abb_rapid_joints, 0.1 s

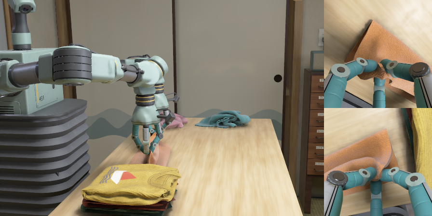R joints 101 29 -107 101 -110 92 1, 498 -121 910, 1 0 -100, -75 -67 0, 4, tips 0 -11 144, 6 6 142, -11 3 144. L joints 85 29 -83 104 -132 117 18, 482 108 909, 0 0 -100, 95 -30 0, 5, tips 0 12 144, 8 -5 143, -9 -3 143. Torso joints 324. Base. Camera 779 -1281 1290, -19 96 -20, 98 19 -3
T_ROB_R: MoveAbsJ [101.4,28.7,-106.6,101.0,-110.0,92.0,0.9], vmax, fine, tool0;
T_ROB_R: g_MoveTo 4.4;
T_ROB_R: Set_thumb [0.0,-11.0,143.9];
T_ROB_R: Set_index [5.6,5.9,142.5];
T_ROB_R: Set_middle [-11.3,2.6,143.5];
T_ROB_L: MoveAbsJ [85.3,29.0,-83.3,103.8,-132.3,116.7,17.6], vmax, fine, tool0;
T_ROB_L: g_MoveTo 4.8;
T_ROB_L: Set_thumb [0.0,11.8,143.6];
T_ROB_L: Set_index [8.1,-5.4,143.1];
T_ROB_L: Set_middle [-9.2,-2.6,142.6];
Set_torso [324.0];
Set_base [0.0,0.0,0.0];

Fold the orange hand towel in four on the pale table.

T_ROB_R: MoveAbsJ [99.8,29.7,-107.0,104.8,-111.9,90.6,4.6], vmax, fine, tool0;
T_ROB_R: g_MoveTo 7.6;
T_ROB_R: Set_thumb [0.0,6.2,133.4];
T_ROB_R: Set_index [-13.2,-7.9,126.8];
T_ROB_R: Set_middle [12.3,-7.0,127.5];
T_ROB_L: MoveAbsJ [83.2,29.9,-83.5,107.6,-133.7,116.1,20.8], vmax, fine, tool0;
T_ROB_L: g_MoveTo 6.7;
T_ROB_L: Set_thumb [0.0,-4.6,133.9];
T_ROB_L: Set_index [-12.5,7.1,127.4];
T_ROB_L: Set_middle [12.4,7.0,127.5];
Set_base [0.0,-0.1,0.0];
